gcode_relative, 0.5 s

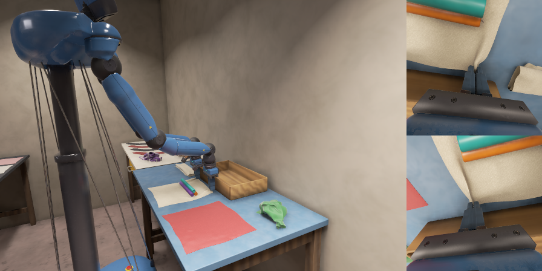R 563 -102 28, 5 0 -100, -4 100 0, 2. L 552 104 28, 4 0 -100, -4 100 -1, 7. Base. Camera 83 -1223 541, 36 92 -17, 93 -37 -4

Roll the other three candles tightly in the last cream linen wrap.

T1 G91 G1 X-19.7 Y-1.1 Z30.1 A0.2 B-2.5 C-0.1 S2.8
T2 G91 G1 X-19.5 Y-0.2 Z28.6 A0.1 B-3.0 C0.1 S5.1
